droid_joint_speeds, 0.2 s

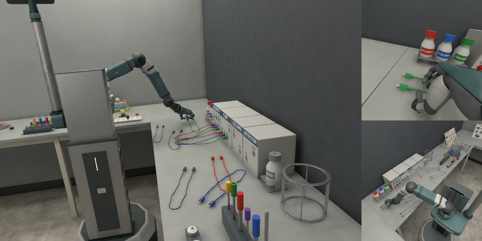R joints 70 61 94 -21 44, 314 -608 23, 48 -12 -87, -24 -97 0, 14, tips 17 26 107, 18 68 108, 6 43 74. Torso joints 690. Base. Camera -1487 -340 588, 95 -11 -30, -14 -99 -8

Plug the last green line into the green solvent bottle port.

[-0.17, 0.15, -0.26, 0.11, 0.00, 0.85, 0.000, 0.000, 0.000, 0.000, 0.000, 0.000, 0.000, 0.000, 0.000, 0.000, 0.000, 0.000, 0.00]
